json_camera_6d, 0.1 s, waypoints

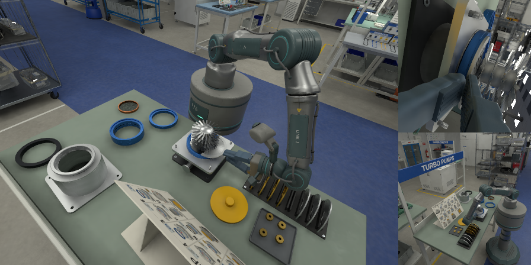R 110 85 721, -80 -20 56, -17 -83 -54, 2. Base. Camera 647, 10 -72 -69
{"arm": {"position": [0.110, 0.085, 0.721], "rotation": [-0.575, 0.525, -0.627, -0.168, -0.826, -0.538], "gripper": 0.002}, "base": [0.000, 0.000, 0.000]}

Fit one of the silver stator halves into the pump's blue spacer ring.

{"arm": {"position": [0.104, 0.081, 0.723], "rotation": [-0.575, 0.523, -0.630, -0.150, -0.824, -0.547], "gripper": 0.006}, "base": [0.001, 0.000, 0.000]}
